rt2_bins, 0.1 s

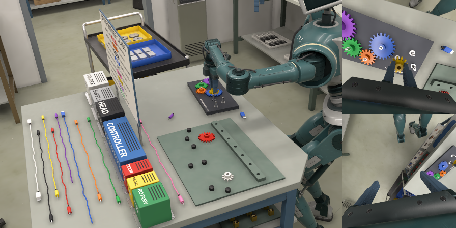R 355 -219 351, 0 0 -100, 0 100 0, 110. L 471 179 82, 0 0 -100, -68 73 0, 21. Base. Camera -63 1774 986, 37 -77 -52, -92 -38 -8

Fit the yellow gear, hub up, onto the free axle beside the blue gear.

0 128 128 128 128 128 128 0 129 127 126 128 128 129 255 128 128 128
